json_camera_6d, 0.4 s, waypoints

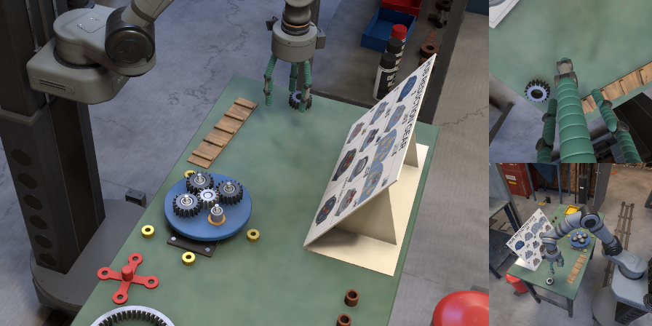R 105 -157 1682, -4 72 69, -27 66 -70, 79. Base. Camera 1135, 3 -72 -70
{"arm": {"position": [0.105, -0.157, 1.682], "rotation": [0.962, 0.215, -0.169, -0.271, 0.658, -0.702], "gripper": 0.079}, "base": [0.000, 0.000, 0.000]}

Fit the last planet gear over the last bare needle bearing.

{"arm": {"position": [0.158, -0.187, 1.740], "rotation": [0.885, 0.344, -0.314, -0.464, 0.604, -0.648], "gripper": 0.079}, "base": [0.000, 0.000, 0.000]}
